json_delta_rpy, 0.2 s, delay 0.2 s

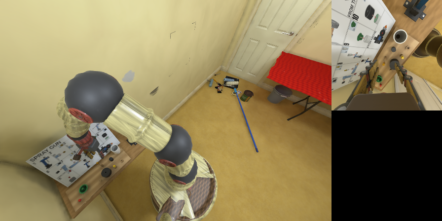R 501 230 178, 1 14 -99, -86 -50 -8, 53. Base. Camera 23 136 956, 37 -47 -80, -78 -62 0

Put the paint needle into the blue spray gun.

{"arm": {"position": {"x": 1.0, "y": 11.6, "z": -12.1}, "rotation": {"roll": -2.6, "pitch": -0.4, "yaw": 8.4}}}
